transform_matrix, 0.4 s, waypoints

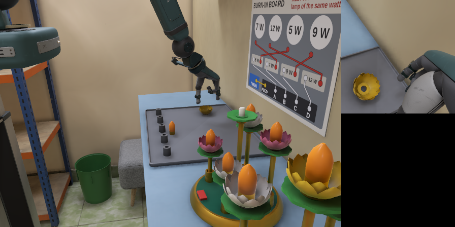R 645 189 882, 0 0 -100, 96 29 0, 49, tips 16 3 125, 15 90 126, 6 44 74. Base. Camera 371 -736 1193, 12 92 -36, 99 -15 -3
matrix: -0.289 0.957 -0.001 0.645 0.957 0.289 -0.004 0.189 -0.004 -0.002 -1.000 0.882; gripper: 0.049; thumb: 0.016 0.003 0.125; index: 0.015 0.090 0.126; middle: 0.006 0.044 0.074
base: 0.000 0.000 0.000

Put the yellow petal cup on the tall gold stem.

matrix: -0.338 0.941 0.002 0.647 0.941 0.338 0.001 0.228 0.000 0.002 -1.000 0.856; thumb: 0.016 0.002 0.125; index: 0.015 0.091 0.126; middle: 0.006 0.044 0.073
